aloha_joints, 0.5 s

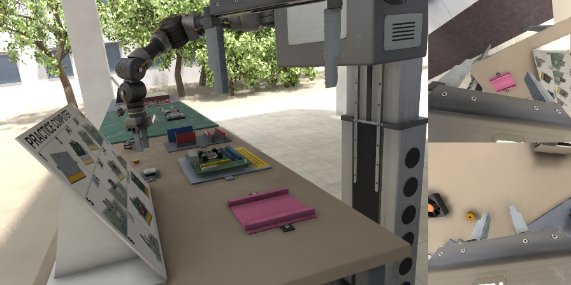R joints 89 49 -122 76 -59 7 -22, 537 -477 41, 0 0 -100, -62 -79 1, 40. L joints 127 44 -126 103 -75 23 7, 510 370 304, 0 0 -100, 69 -73 0, 110. Torso joints 778. Base. Camera 704 664 334, -36 -90 -26, -91 40 -11
[2.221, 0.762, -2.206, 1.804, -1.316, 0.406, 0.130, 1.00, 1.556, 0.850, -2.122, 1.333, -1.025, 0.115, -0.389, 0.37, 0.778, 0.000, 0.000, 0.000]

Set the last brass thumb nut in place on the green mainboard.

[2.221, 0.763, -2.206, 1.803, -1.316, 0.406, 0.128, 1.00, 1.568, 0.812, -2.138, 1.327, -1.021, 0.127, -0.496, 0.37, 0.778, 0.000, 0.000, 0.000]
